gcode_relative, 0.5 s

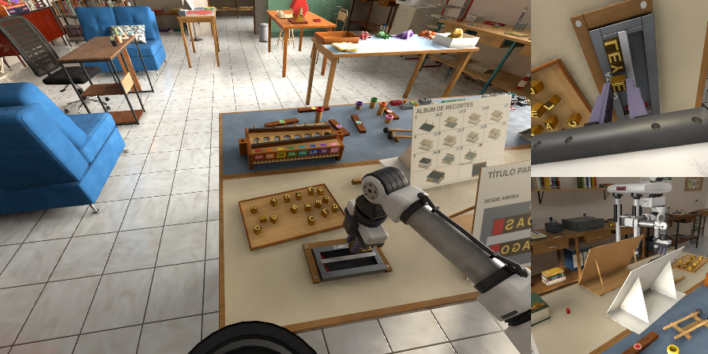R 531 -290 63, 1 0 -100, -100 -1 -1, 20. Base. Head -8 43. Camera 252 -12 607, 72 -10 -69, -14 -99 0

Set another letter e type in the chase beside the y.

G91 G1 X-2.5 Y0.2 Z-18.4 A0.0 B0.0 C0.7 S0.2
